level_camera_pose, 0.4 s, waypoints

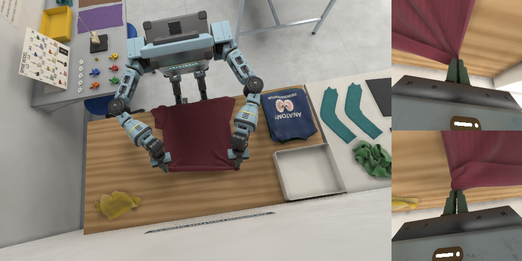R -280 1177 157, 10 88 -47, 97 2 25, 5. L 143 1177 182, 3 88 -48, 100 0 7, 4. Base. Camera 1270, -8 94 32, 100 9 0
R430794289510588453597502525005 L536794295503588452600500507004 B500500500

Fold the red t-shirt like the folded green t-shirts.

R430794289510587453597502525006 L536794295503588452600500507000 B603500502
